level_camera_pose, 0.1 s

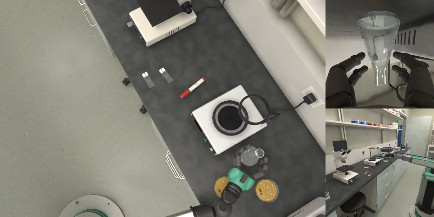R 355 1091 72, 59 18 79, -80 0 60, 63, tips 18 -41 146, 18 38 146, -18 38 146, -18 -38 146. Camera 1181, 0 97 23, 100 0 0
R589773268559518579420500560063t500500500i500500500m500500500r500500500

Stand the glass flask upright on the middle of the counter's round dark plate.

R589773268559518579420500560053t500507499i500492499m500492499r500508499
